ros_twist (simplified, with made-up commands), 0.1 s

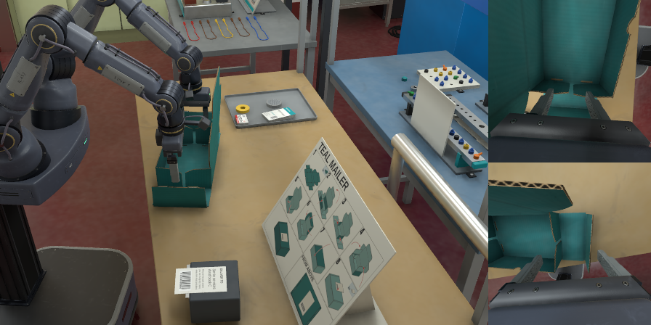R 522 -170 129, 0 15 -99, 9 -98 -15, 108. L 526 124 86, 2 0 -100, -100 -1 -2, 63. Base. Camera 799 -1393 977, -6 82 -56, 100 7 0

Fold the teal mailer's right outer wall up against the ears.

right_twist: {linear: {x: 0.007, y: -0.014, z: -0.006}, angular: {x: 0.00, y: 0.00, z: 0.00}}
right_gripper: {position: 0.108}
left_twist: {linear: {x: 0.000, y: 0.000, z: 0.000}, angular: {x: 0.00, y: 0.00, z: 0.00}}
left_gripper: {position: 0.065}
cmd_vel: {linear: {x: 0.000, y: 0.000}, angular: {z: 0.00}}
